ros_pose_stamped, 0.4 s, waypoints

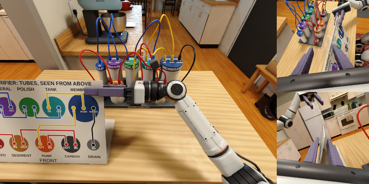R 451 148 238, 2 100 0, 87 -2 -50, 25. L 475 415 385, 24 -68 -70, -94 -34 1, 60. Base. Head 0 43. Camera 153 0 508, 73 0 -68, 0 -100 0
right_pose: {position: {x: 0.4507, y: 0.1485, z: 0.2379}, orientation: {x: -0.617, y: -0.347, z: -0.360, w: 0.608}}
right_gripper: {position: 0.0247}
left_pose: {position: {x: 0.4746, y: 0.4149, z: 0.3848}, orientation: {x: 0.754, y: -0.530, z: 0.316, w: 0.226}}
left_gripper: {position: 0.0597}
base: {forward: 0.0000, left: 0.0000, turn_left: 0.000}
head: {pan: 0.001, tilt: 0.751}

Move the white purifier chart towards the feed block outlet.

right_pose: {position: {x: 0.4456, y: 0.0699, z: 0.2413}, orientation: {x: -0.622, y: -0.356, z: -0.362, w: 0.596}}
left_pose: {position: {x: 0.4747, y: 0.4148, z: 0.3848}, orientation: {x: 0.754, y: -0.530, z: 0.316, w: 0.226}}
base: {forward: 0.0001, left: 0.0000, turn_left: 0.000}
